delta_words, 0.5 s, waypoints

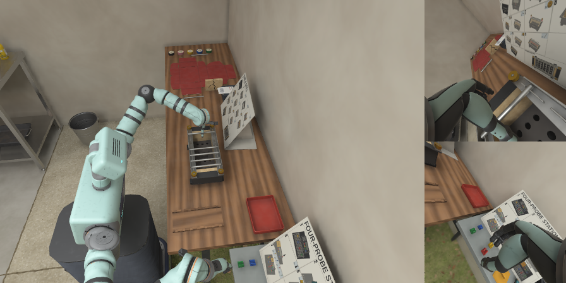R 18 976 318, 0 100 0, 91 0 41, 33, tips 13 17 105, 20 62 105, 5 62 106. L -62 1019 1086, -2 100 0, 15 0 -99, 59, tips 12 9 104, 13 -88 104, 5 -37 64. Base. Camera 2026, 0 72 70, 100 0 0

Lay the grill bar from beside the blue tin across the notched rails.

R right 0 close 1t500500500i500501500m500499499 L left 10 up 13 away 53 close 24t500482488i500518489m500500499 B500500500
